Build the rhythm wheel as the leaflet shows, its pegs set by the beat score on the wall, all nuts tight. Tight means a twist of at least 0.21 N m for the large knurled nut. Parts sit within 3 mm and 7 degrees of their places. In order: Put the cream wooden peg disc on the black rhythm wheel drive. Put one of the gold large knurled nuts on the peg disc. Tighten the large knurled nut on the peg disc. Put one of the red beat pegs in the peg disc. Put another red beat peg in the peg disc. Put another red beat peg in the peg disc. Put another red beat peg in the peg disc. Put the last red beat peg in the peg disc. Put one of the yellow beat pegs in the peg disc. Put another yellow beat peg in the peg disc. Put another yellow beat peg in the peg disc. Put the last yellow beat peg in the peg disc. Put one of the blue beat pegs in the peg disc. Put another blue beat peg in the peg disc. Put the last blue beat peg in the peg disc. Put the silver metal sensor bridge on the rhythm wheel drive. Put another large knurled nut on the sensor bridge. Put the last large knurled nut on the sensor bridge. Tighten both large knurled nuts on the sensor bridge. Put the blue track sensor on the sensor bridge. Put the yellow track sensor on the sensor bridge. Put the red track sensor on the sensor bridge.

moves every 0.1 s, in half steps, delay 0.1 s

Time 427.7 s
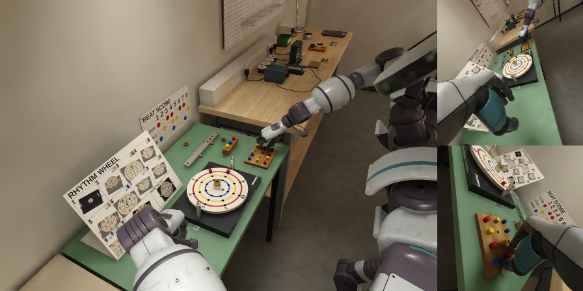C536 R554724545483594531403489478006t521539653i524576655m509554593e688625555 L464680371500600500494500400042t522473653i534411654m509411654e525627255

Rt500505500i500494500
Rt501505500i500494500
Rt501503499i500497499
Rt502506498i501494497m500500498
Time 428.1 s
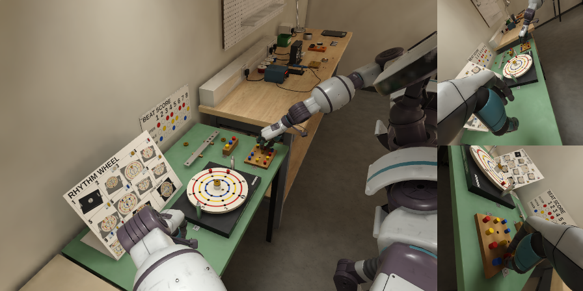C536 R553724545483594530403489478002t520541654i524572656m509554593e688625555 L464680371500600500494500400042t522473653i534411654m509411654e525627255

Rt502510497i502490496m500499496
Rt502510497
R500498500t502510497m500500496
R500494500m500500496
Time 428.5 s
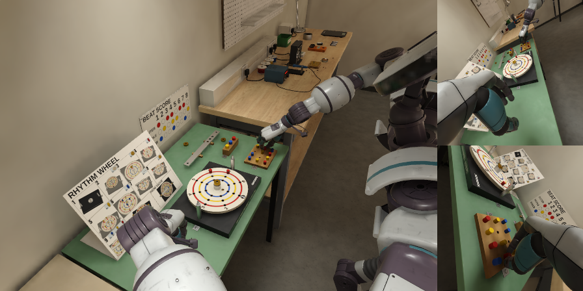C536 R553724545483594530403489478000t520541653i525571655m509553589e688625555 L464680371500600500494500400042t522473653i534411654m509411654e525627255

R500482500t502507498i501493498m500500496
R499470498t501504499i500496499m500500496
R493460483
R482456462m500501498
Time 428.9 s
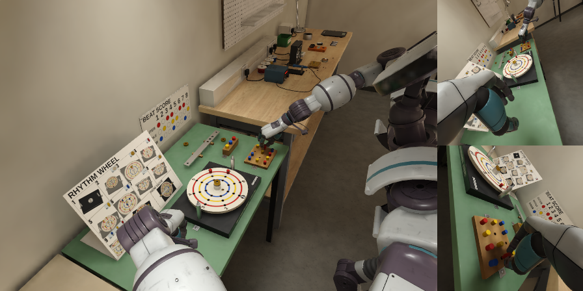C536 R553719544482594530403489478001t521541653i524572655m509554584e690625555 L464680371500600500494500400042t522473653i534411654m509411654e525627255

R471458438500498500500
R464466422502496499500e452488516
R459472411500494500500e436484519
R457474405500494500500i501495498m500500501
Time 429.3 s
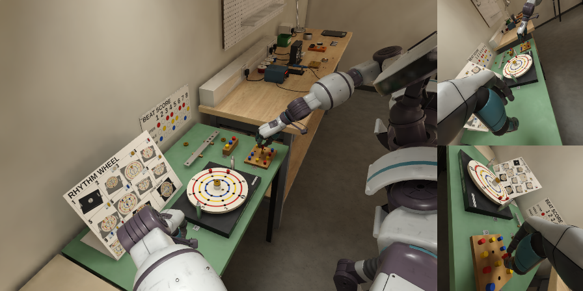C536 R547712531482594530404489476001t521541653i524572655m509554583e685624556 L464680371500600500494500400042t522473653i534411654m509411654e525627255

R458480403499494498500t501506499i501494498
R457484401500494500500t501505499
R457484401500494500500t501506499m500500499e403496513
R457488401500492500500t501505499e395494508
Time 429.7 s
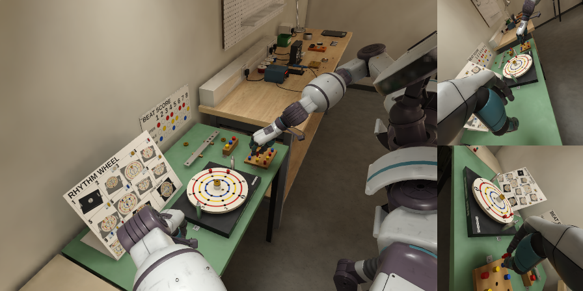C536 R538708511481594529405489472001t521541653i524571655m509554584e668622560 L464680371500600500494500400042t522473653i534411654m509411654e525627255

R455488402500492500500t501506498i501494498m500501498e391494505
R457492399498494501500t501507498i501493498m500501498e390500502
R457494399498494501500t501505499i501495499m500500499e381504492
R457496401501494502500e379506487
